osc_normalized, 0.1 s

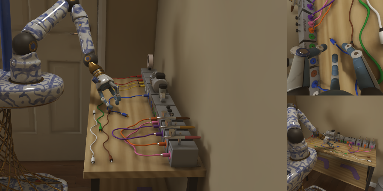R 494 -74 53, 49 -58 -65, -42 49 -76, 35, tips 0 -32 146, 26 15 155, -12 7 147. Base. Camera 421 -1585 660, 13 93 -35, 99 -11 6

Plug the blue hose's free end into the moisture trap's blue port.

[0.000, 0.000, 0.000, 0.000, 0.000, 0.000, 0.30, 0.000, 0.000, 0.000, 0.039, 0.024, -0.002, -0.032, 0.019, -0.003, 0.000, 0.000, 0.000]
